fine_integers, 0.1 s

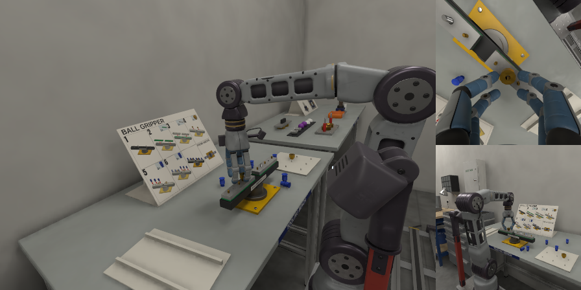R 612 49 113, 0 0 -100, -72 69 0, 31, tips 18 -23 147, 18 24 147, -18 23 147, -18 -23 147. Base. Camera 254 590 424, 59 -75 -30, -80 -60 -8
61176,4921,11268,12323,-28884,-18,3066,1830,-2307,14688,1842,2358,14679,-1842,2317,14670,-1842,-2315,14677,0,0,0

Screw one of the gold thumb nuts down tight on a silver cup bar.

60353,5336,11268,19532,-24683,-76,3088,1827,-2397,14692,1842,2387,14727,-1842,2326,14664,-1842,-2324,14671,0,-16,0
